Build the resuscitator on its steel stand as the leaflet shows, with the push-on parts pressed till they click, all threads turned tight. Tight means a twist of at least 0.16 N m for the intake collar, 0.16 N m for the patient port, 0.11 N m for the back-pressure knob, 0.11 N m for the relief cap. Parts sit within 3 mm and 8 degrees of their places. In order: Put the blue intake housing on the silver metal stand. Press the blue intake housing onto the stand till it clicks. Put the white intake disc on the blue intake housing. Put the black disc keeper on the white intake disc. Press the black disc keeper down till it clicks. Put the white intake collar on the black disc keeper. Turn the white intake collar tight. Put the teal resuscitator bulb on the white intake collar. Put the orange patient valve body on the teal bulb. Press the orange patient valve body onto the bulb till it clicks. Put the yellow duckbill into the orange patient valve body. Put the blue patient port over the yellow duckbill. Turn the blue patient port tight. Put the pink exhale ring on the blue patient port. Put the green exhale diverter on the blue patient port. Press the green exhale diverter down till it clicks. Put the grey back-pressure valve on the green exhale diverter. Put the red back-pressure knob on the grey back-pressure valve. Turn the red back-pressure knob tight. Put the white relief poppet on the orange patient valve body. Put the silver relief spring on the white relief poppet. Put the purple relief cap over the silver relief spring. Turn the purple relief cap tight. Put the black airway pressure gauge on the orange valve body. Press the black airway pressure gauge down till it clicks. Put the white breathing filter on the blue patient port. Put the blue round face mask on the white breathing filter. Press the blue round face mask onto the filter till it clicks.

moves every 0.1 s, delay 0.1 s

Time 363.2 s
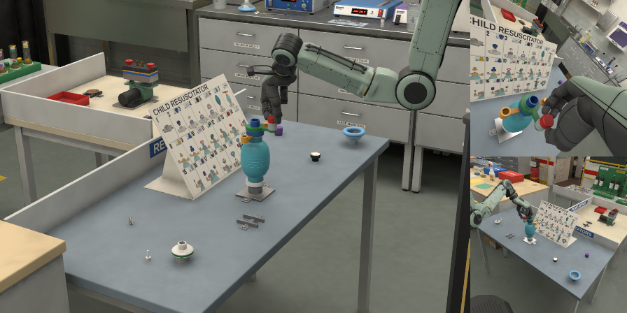C522 R522679760500600500489500599021t507538645i531576648m509580649r486552568e611644712

Rm500499500
R500499501
R501493500
R501486500m500499500
R500483500
R500485500t503498501i500501500r500499502
R500491500t507496502i500502501m500501501r501497507
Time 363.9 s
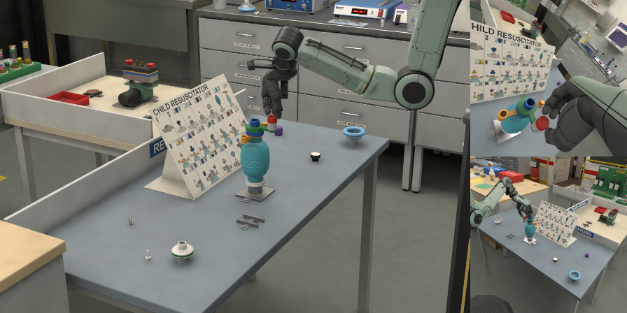C522 R522674761500600500489500599020t507538645i530576648m509579649r486552568e610644713

Rt509495503i500503502m499502501r501497508
Rt508496503r501498508
Rt506497502i500502501r500499505
Rr500500503
Rt502495501i500508502m500496498r500500502
